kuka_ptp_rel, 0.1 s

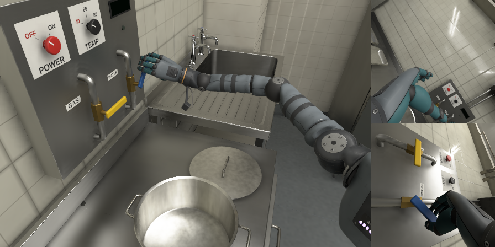R joints 55 104 -69 59 -108 -30 153, 372 -772 399, 50 -87 -4, 73 39 57, 19, tips 16 24 125, 21 60 125, 4 56 125, -13 64 121, -28 54 110. L joints 78 25 3 140 68 -94 132, 303 54 586, 13 -98 17, -99 -14 -3, 96, tips 15 12 123, 21 -106 124, 4 -106 125, -13 -107 122, -28 -104 102. Torso joints 737. Camera 603 98 794, -34 -74 -59, -91 42 0

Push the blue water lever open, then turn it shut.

R: PTP_REL {A1 -1.49, A2 0.41, A3 2.01, A4 0.63, A5 -3.02, A6 1.27, A7 -1.16}
R: GRIP(0.7)
R: SET_thumb({thumb_x 0.6, thumb_y 8.0, thumb_z -2.3})
R: SET_index({index_x 0.0, index_y -4.0, index_z -1.5})
R: SET_middle({middle_x 0.4, middle_y -2.1, middle_z -1.0})
R: SET_little({little_x -0.2, little_y 1.3, little_z -0.9})
L: PTP_REL {A1 -0.08, A2 0.03, A3 0.08, A4 -0.01, A5 0.03, A6 0.02, A7 -0.06}
